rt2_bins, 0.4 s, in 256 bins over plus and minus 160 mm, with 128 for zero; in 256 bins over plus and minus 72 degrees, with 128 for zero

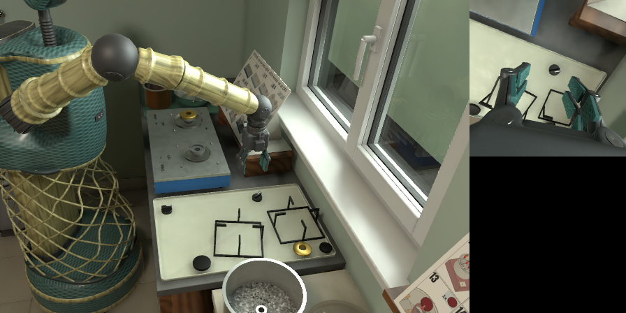R 822 -77 156, 0 1 -100, 87 50 1, 71. Base. Camera 982 -1243 1006, -16 81 -57, 97 23 5

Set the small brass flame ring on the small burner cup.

0 192 67 121 128 128 126 94 128 128 128
